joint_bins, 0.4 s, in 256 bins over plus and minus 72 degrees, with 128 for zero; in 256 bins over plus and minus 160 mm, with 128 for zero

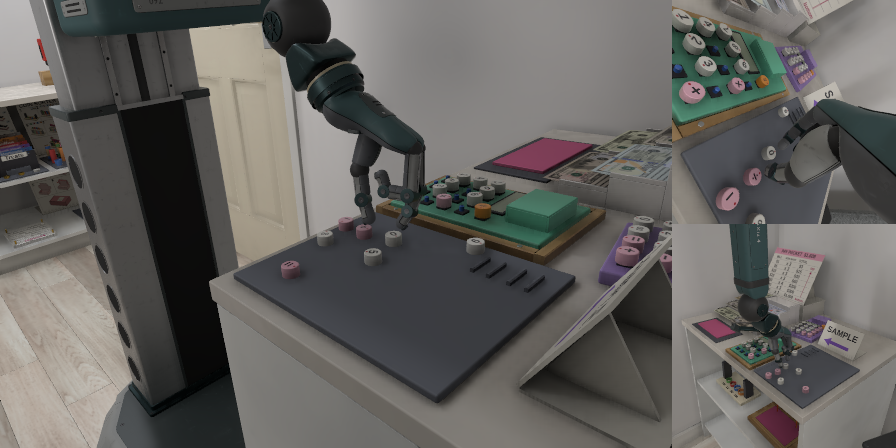R joints -3 54 124 -37 -19, 523 30 822, 7 -20 -98, 95 32 0, 14, tips 15 26 125, 15 67 125, 6 44 74. Torso joints 731. Camera 880 -347 1041, -70 59 -40, 67 74 -7

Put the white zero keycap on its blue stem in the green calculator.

128 133 124 127 128 12 128 133 128 128 124 128 128 128 128 128
